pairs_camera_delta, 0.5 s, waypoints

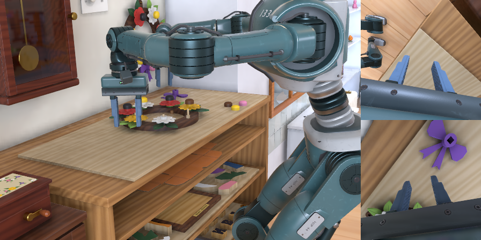R -66 -150 1959, -1 93 38, 91 -15 39, 40. L -134 4 1236, 4 96 29, -100 2 7, 46. Base. Camera 492, -4 -96 -28

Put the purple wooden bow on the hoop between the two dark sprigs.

R: position x=+41 y=-6 z=+92 rotation rx=+2.9 ry=-5.0 rz=+0.1 | L: position x=+0 y=+0 z=+0 | base forward=+0 left=+0 turn_left=+0.0
